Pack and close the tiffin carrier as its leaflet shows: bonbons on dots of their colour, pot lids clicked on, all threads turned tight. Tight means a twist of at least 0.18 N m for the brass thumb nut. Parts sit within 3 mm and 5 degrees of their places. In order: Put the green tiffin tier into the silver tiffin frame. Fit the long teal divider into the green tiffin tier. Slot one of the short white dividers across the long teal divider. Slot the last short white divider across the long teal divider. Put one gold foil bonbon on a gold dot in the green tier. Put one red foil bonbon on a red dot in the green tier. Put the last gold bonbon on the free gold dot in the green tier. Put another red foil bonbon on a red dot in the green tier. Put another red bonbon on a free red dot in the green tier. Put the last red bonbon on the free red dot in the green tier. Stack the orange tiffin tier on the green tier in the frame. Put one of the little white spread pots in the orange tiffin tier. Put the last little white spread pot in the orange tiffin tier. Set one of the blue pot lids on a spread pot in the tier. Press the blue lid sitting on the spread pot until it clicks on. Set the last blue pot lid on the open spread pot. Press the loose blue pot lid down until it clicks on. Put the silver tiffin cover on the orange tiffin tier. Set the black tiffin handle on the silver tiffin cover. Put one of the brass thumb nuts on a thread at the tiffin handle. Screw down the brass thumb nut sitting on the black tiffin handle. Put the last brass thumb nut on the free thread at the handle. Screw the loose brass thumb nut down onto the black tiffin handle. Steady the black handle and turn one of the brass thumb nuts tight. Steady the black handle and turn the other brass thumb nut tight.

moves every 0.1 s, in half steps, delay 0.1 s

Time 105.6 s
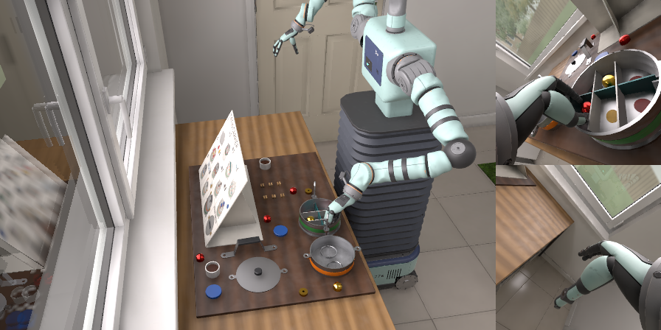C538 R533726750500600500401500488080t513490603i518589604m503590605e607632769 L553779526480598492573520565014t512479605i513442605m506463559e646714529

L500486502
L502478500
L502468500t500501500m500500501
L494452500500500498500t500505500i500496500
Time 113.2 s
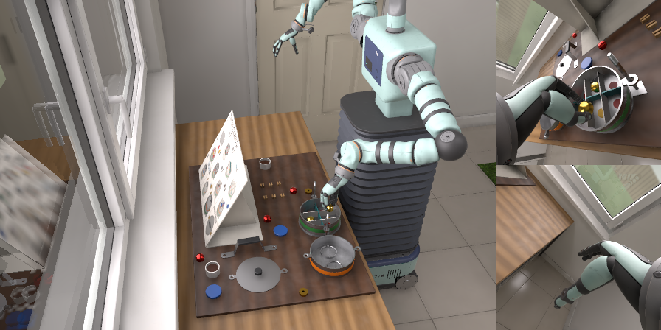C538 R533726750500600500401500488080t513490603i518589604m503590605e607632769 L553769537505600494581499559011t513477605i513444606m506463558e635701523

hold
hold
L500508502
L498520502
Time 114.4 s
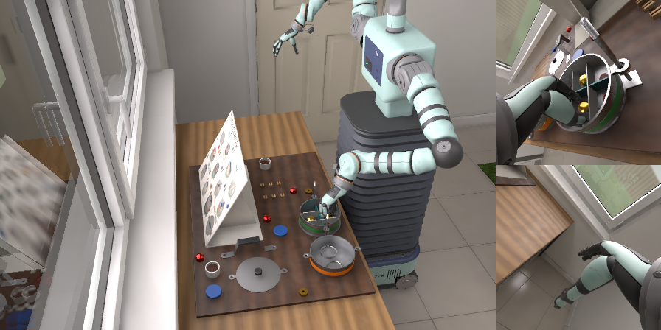C538 R533726750500600500401500488080t513490603i518589604m503590605e607632769 L553780537505600494581499559013t513478605i513442606m506463558e635710526

Lt500503500i500497500
Li500498500
Lm500500502
Lt500500499i500501500m500500503
Lm500500504
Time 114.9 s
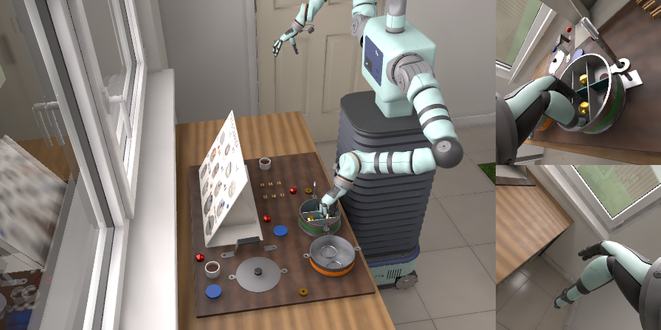C538 R533726750500600500401500488080t513490603i518589604m503590605e607632769 L553780537505600494581499559017t512481605i513440606m506464559e635710526

hold
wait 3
L500498502
hold
hold
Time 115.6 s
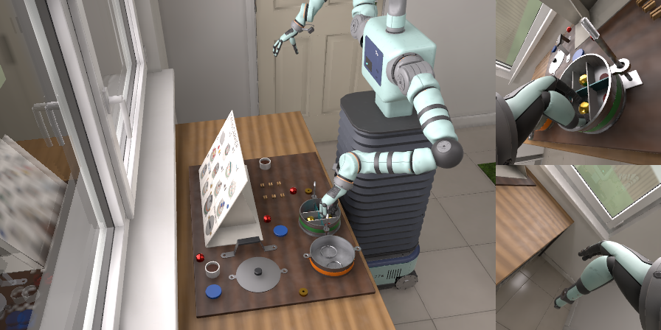C538 R533726750500600500401500488080t513490603i518589604m503590605e607632769 L553780537505600494581499559016t513481604i513441606m506464562e635711526

hold
L502490500
L502484500
L502476502
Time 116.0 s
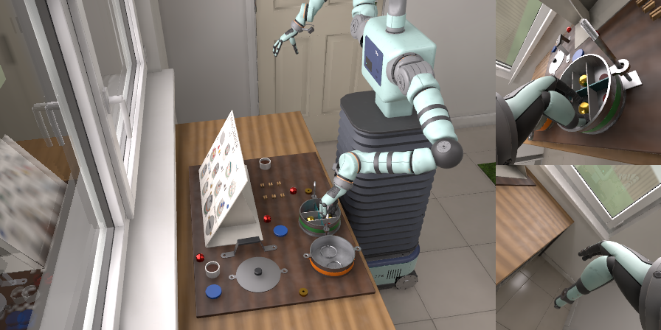C538 R533726750500600500401500488080t513490603i518589604m503590605e607632769 L553780537505600494581499559016t513481604i513441606m506464562e635710525

L502466502502500500500t500503501i500497500
L500450502502502500500
L498432506t500503500
L494418525
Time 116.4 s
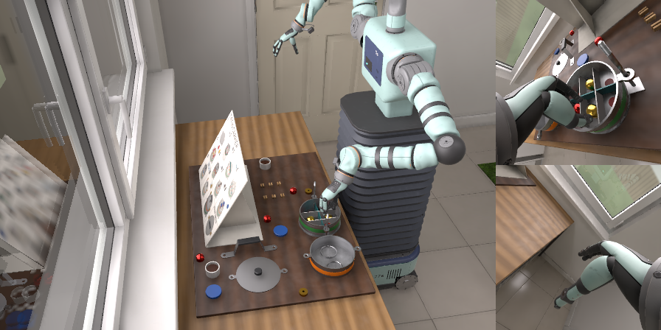C538 R533726750500600500401500488080t513490603i518589604m503590605e607632769 L553773537505600495581499559019t512483605i513439606m506464562e635705524

L485414545502502500500e473458490
L477428568504504500500e458488495
L472446584
L467464595504502500500
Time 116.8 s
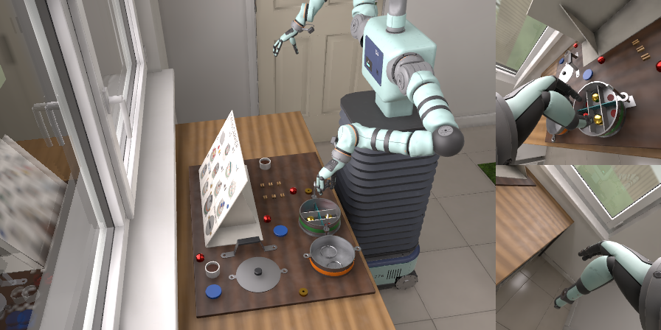C538 R533726750500600500401500488080t513490603i518589604m503590605e607632769 L549755549505600496582498557021t512484604i513438606m506464562e626700522

L465476599504504500500
L465486601504504500500
L465492601
L467496601504502502500
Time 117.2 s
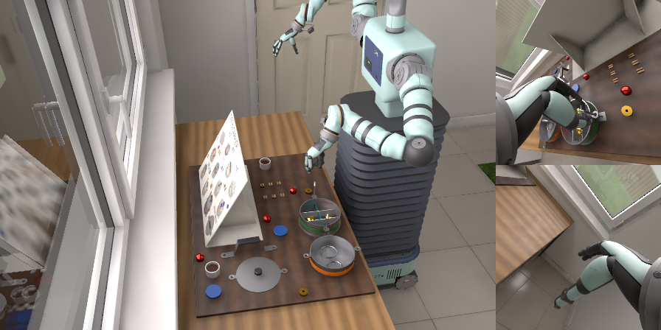C538 R533726750500600500401500488080t513490603i518589604m503590605e607632769 L543751568505600498583497555021t512484604i513438606m506464562e611710527

L467502601504504502500
L467506601
L467510601504502500500
L467514599504504500500
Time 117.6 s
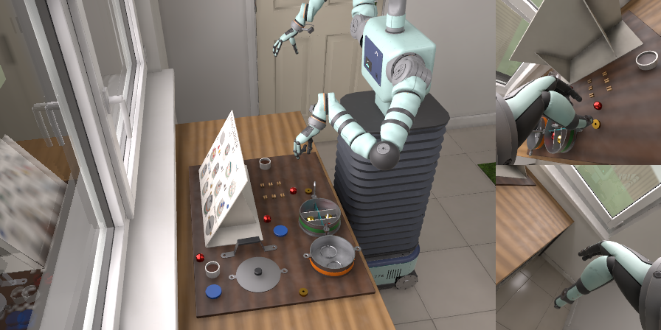C538 R533726750500600500401500488080t513490603i518589604m503590605e608632769 L535752590504600500584496554021t512484604i513438606m506464562e591720540

L467518599504504500500e440534581
L469522599
L469524597504502502500
L469530595504504502500
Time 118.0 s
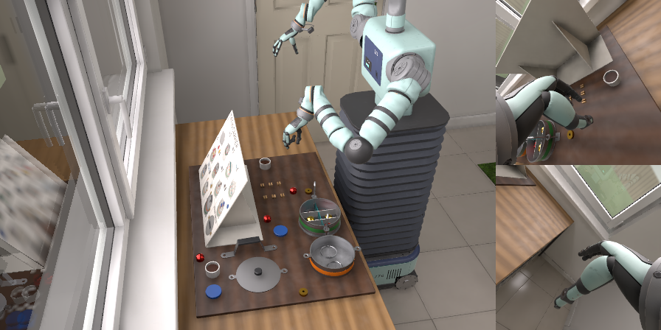C538 R533726750500600500401500488080t513490603i518589604m503590605e608632769 L528756613505600502585494552021t512484604i513438606m506464562e576727558

L471536592504504502500
L472542584506502502500
L475546572506502502500
L485540543
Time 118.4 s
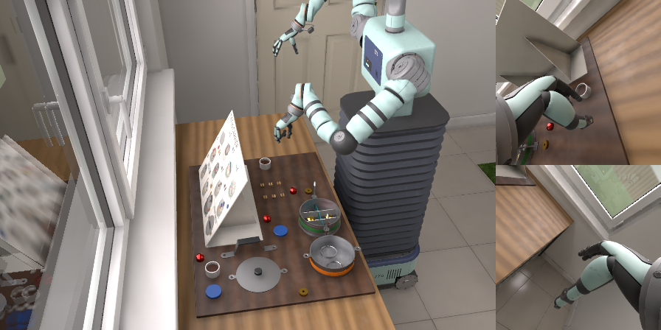C538 R533726751500600500401500488080t513490603i518589604m503590605e608632769 L521764633505600504586493550021t512484604i513438606m506464562e569730576

L494532506502502502500
L505518462
L513508427e521496432
L515504405502500500500e530488416
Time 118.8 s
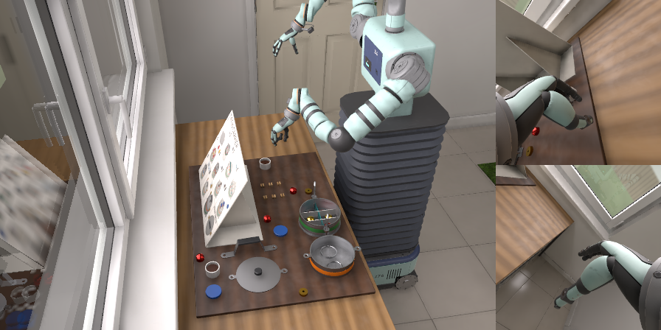C538 R533726751500600500401500488080t513490603i518589604m503590605e608632769 L519772636505600505587494549021t512484604i513438606m506464562e569732577

L514504395e540484411
L516504393e544480413
L516506393e548476414
L516506393
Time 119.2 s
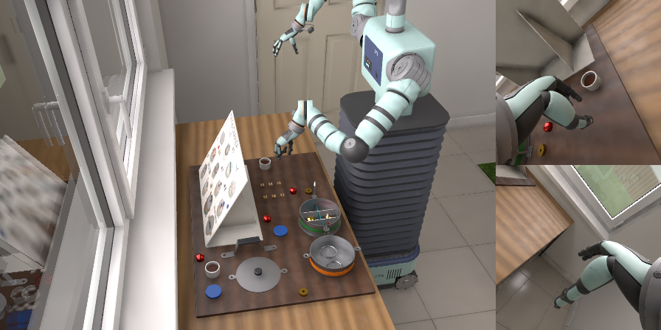C538 R533726750500600500401500488080t513490603i518589604m503590605e608632769 L522774612505600506587493549021t512484604i513438606m506464562e580727553

L516506393
L516504393
L516502397
L514502415
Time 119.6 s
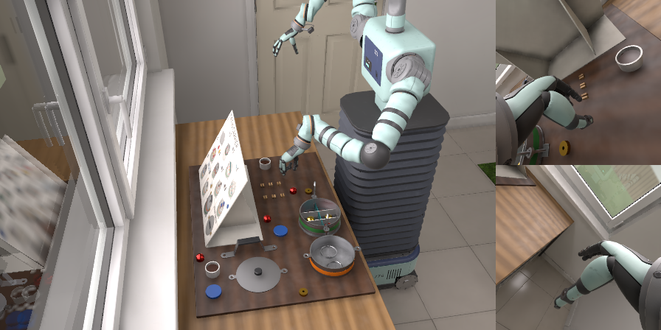C538 R533726750500600500401500488080t513490603i518589604m503590605e608632769 L524775591505600506587493549021t512484604i513438606m506464562e590722541

L510500439
L506498467e513480483
hold
hold
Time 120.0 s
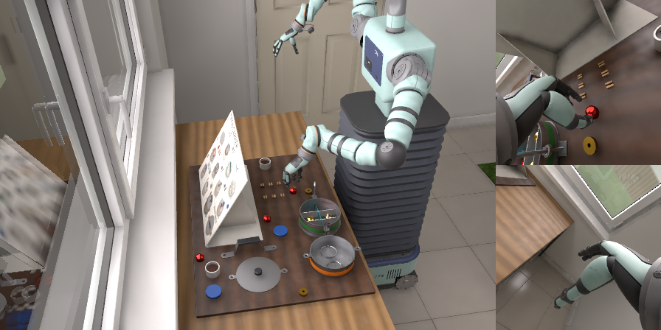C538 R533726750500600500401500488080t513490603i518589604m503590605e608632769 L526776577505600506587493549021t512484604i513438606m506464562e597716534

hold
L502512502
L502526502
L502532502
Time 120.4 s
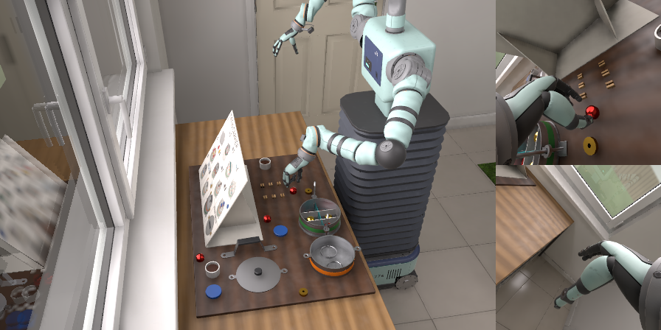C538 R533726750500600500401500488080t513490603i518589604m503590605e608632769 L526777577505600506587493549021t512484604i513438606m506464562e597716534

L502528500
L502516500
hold
hold
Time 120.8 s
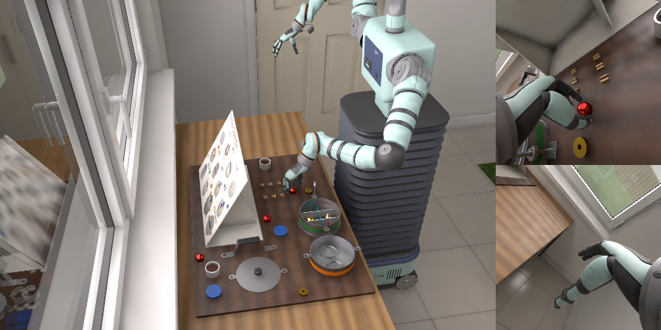C538 R533726750500600500401500488080t513490603i518589604m503590605e608632769 L526783577505600506587493549021t512484604i513438606m506464562e597719536

Lt501497500i500504499
Lt501495500i500507499
Li500506500
Lt500496500i500504500
Lt500497500i500504500
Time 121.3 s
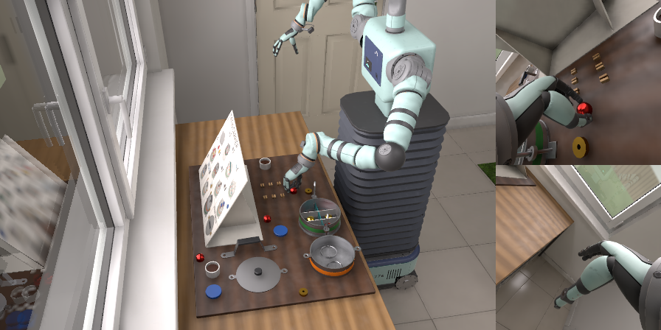C538 R533726750500600500401500488080t513490603i518589604m503590605e608632769 L526783577505600506587493549014t513480604i513443605m506464562e597719536

Lt500499500i500502499
L502494500t500497499i500504499m500500498
L500480502t500496499i500505499
L499468510m500500497
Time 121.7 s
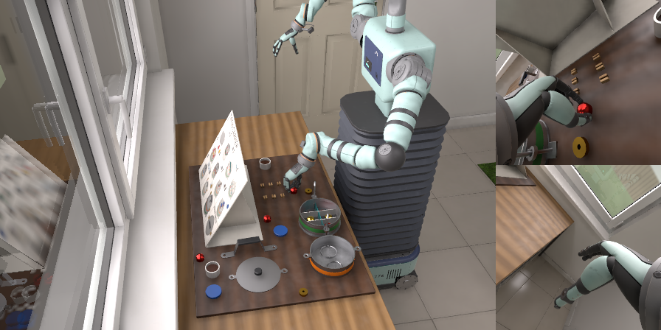C538 R533726750500600500401500488080t513490603i518589604m503590605e608632769 L526783577505600506587493549013t513480604i513445605m506464562e597719536

L497474536m500500497
L493486567
L491492589i501503499
L487490601e446534560
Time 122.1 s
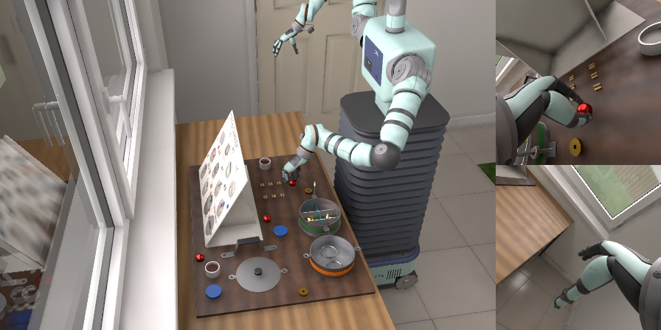C538 R533725750500600500401500488080t513490603i518589604m503590605e608632769 L525778585505600506587493549013t513480604i513446605m506463558e593721539

L486490607e443532568
L488490609e445532576
L488488607502502502500e450528580
L488488605e454522586
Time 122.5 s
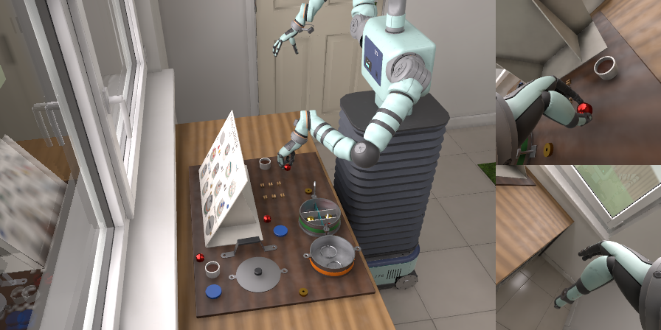C538 R533726750500600500401500488080t513490603i518589604m503590605e608632769 L522777608505600506587493549013t513479604i513445605m506463558e581729554

L488488605e457518591
L487490601500500500500e461512591
L490494583e470506576
L490494555
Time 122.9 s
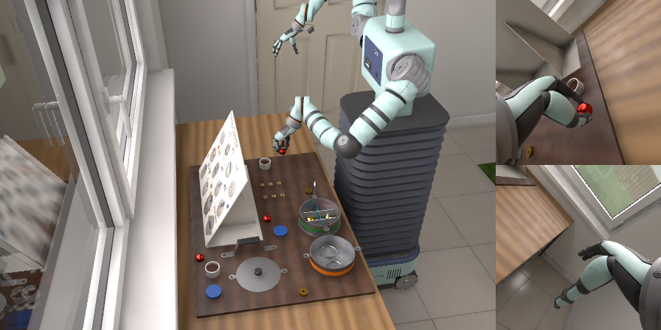C538 R533726750500600500401500488080t513490603i518589604m503590605e608632769 L519775632505600506587493549013t513479604i513445605m506463558e572733574

L482494505502498502500
L473492458
L468488422502496500500
L467484404502494500500
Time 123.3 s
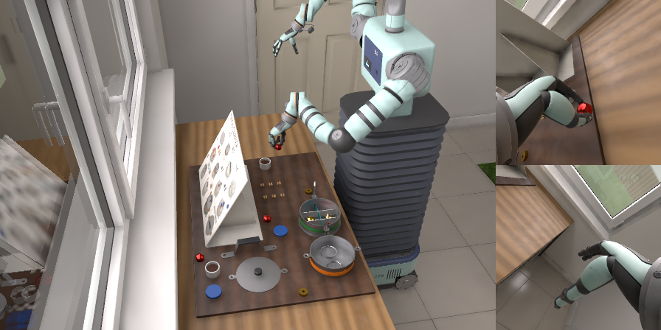C538 R533726751500600500401500488080t513490603i518589604m503590605e608632769 L514774633505600506586493550013t513479604i513445605m506463558e570730574

L472478396e511470431
L478474395500496500500e515468431
L486472395500494498500e519470432
L492472394500494498500e525470434
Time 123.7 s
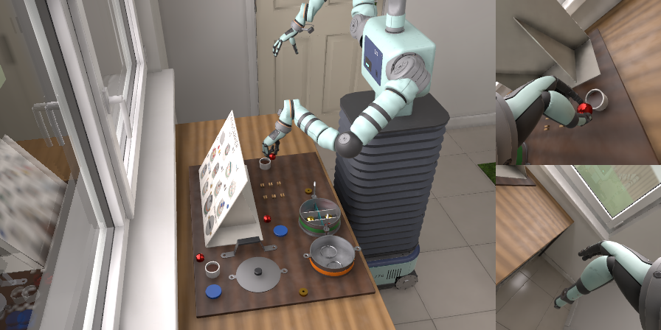C538 R533726750500600500401500488080t513490603i518589604m503590605e608632769 L508770611505600508584492553013t513479604i513445605m506463558e573724559

L500470394500494500500
L506468393500494500500
L512470395502494498500
L518470396
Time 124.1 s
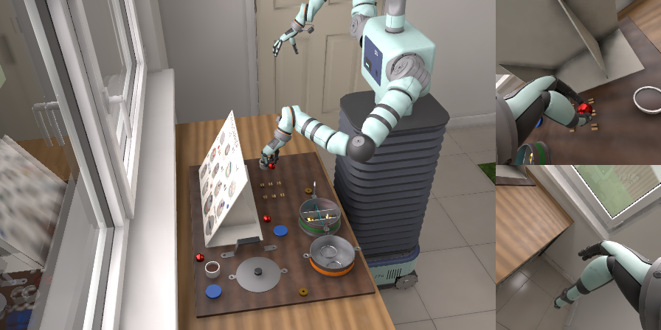C538 R533726750500600500401500488080t513490603i518589604m503590605e608632769 L507764590505600508582491556013t513479604i513445605m506463558e579719548

L525470398500496500500
L533474399500494500500
L543480401500494498500
L551486406500494498500
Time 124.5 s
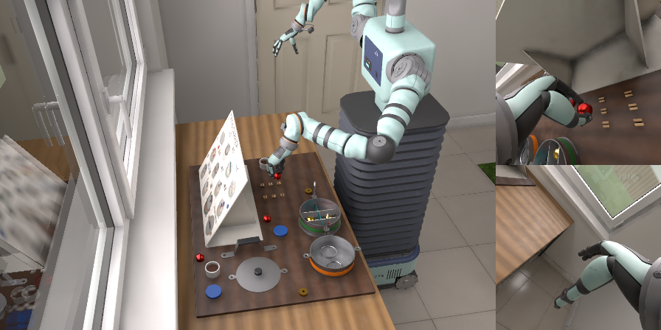C538 R533726750500600500401500488080t513490603i518589604m503590605e608632769 L513758565505599509580490559013t513479604i513445605m506463558e594709532

L564496415500494500500
L577510428502494500500
L585528454502496498500
L582542476500496498500
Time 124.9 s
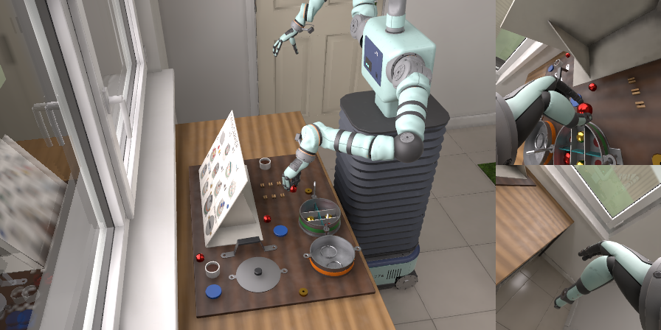C538 R533726750500600500401500488080t513490603i518589604m503590605e608632769 L527759547505599510577489563013t513479604i513445605m506463558e612701524

L560544492500496498500
L532540500
L512524503
L504506502
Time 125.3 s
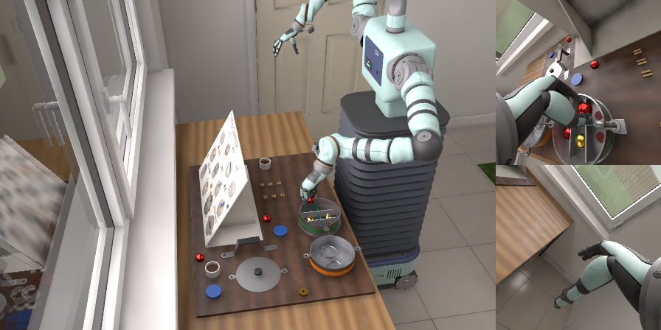C538 R533726750500600500401500488080t513490603i518589604m503590605e607632769 L538768545506599511576488564013t513479604i513445605m506463558e618702523

hold
Lt501496500
L502498500
L502508500
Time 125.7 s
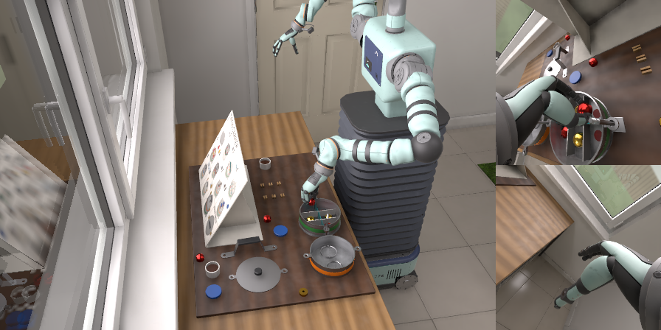C538 R533726750500600500401500488080t513490603i518589604m503590605e608632769 L538769546507599510576488564013t513479604i513445605m506463558e618702523

L502518500500500502500
L500528500
L502536500
L502532502
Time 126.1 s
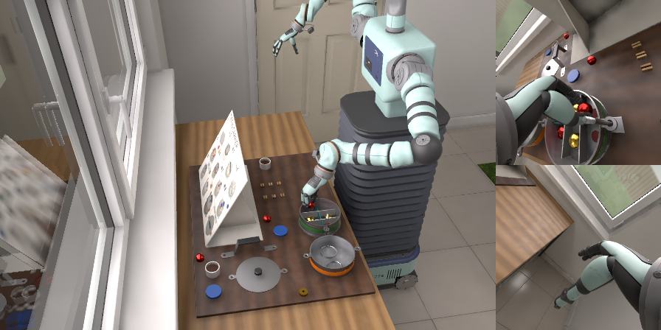C538 R533726750500600500401500488080t513490603i518589604m503590605e607632769 L538773545506599511576489564012t514479605i513445605m506463558e618705524

L502520500t500497499i500502500
L502508500t500499500i500501500
Lt500501500i500499500
Lt500502500
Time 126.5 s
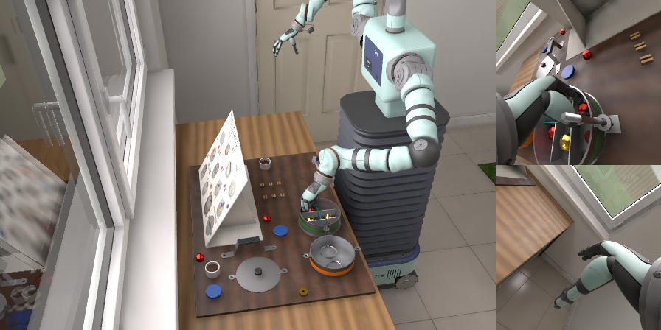C538 R533726750500600500401500488080t513490603i518589604m503590605e608632769 L538779545506599511576489564013t514479605i513445605m506463558e618709525

Li500499500
Li500499500m500500501
Lt500499500i500498500m500500502
Lm500501503
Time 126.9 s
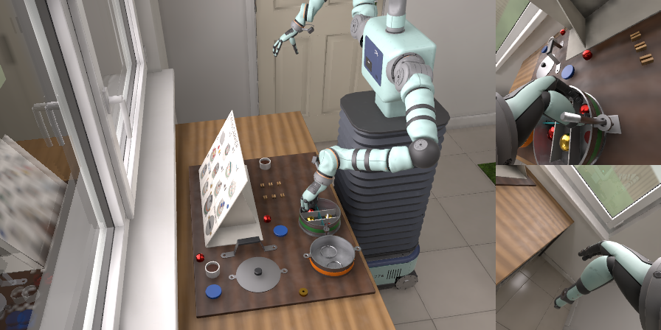C538 R533726750500600500401500488080t513490603i518589604m503590605e607632769 L538779545506599511576489564015t513481605i513444605m506463558e618709525

L502490500m499500503
L502484500t499499500
L502476500
L502468500500498500500t499503500i499497500m500500501e497474492
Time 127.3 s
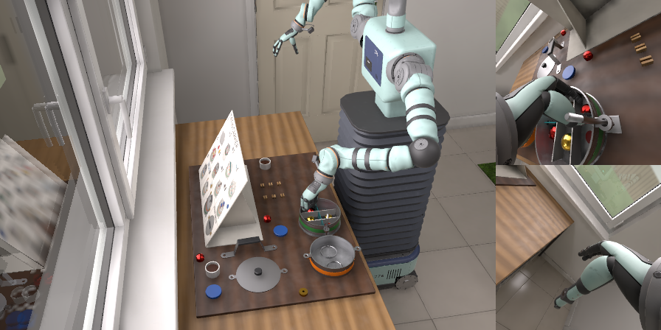C538 R533726750500600500401500488080t513490603i518589604m503590605e608632769 L538777545506599511576489564014t513480605i513442605m505464561e618707525

L498452496500496500500t500504500i500495500
L489438485498492502500t500504500
L473432464492482503500i500498500
L460436445488474503500
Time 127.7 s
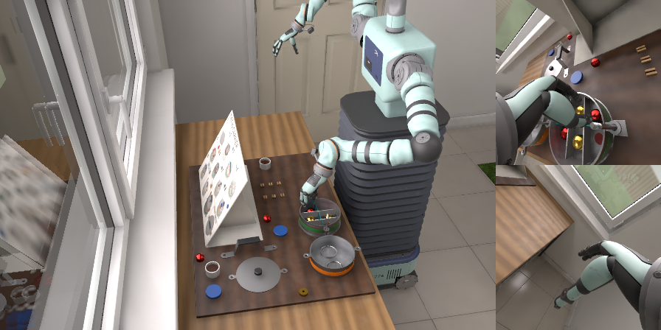C538 R533726750500600500401500488080t513490603i518589604m503590605e607632769 L537768544505599510574490567019t513483605i513438605m505464562e617702523

L449442432488470505500
L444452424486468503500
L440462422486468503500
L440468420484468503500
